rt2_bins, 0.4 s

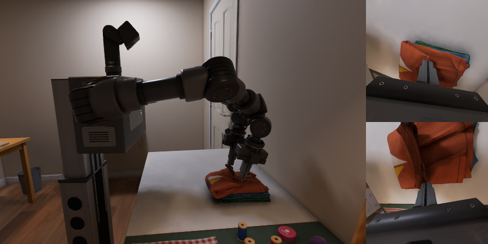R 563 -100 113, -27 9 -96, 96 12 -26, 2. L 545 38 114, -25 -15 -96, 96 8 -26, 2. Base. Camera 361 -848 468, -3 98 -18, 100 3 -2

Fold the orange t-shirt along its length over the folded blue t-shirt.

0 146 131 124 129 126 128 249 146 130 123 128 127 128 251 128 128 128
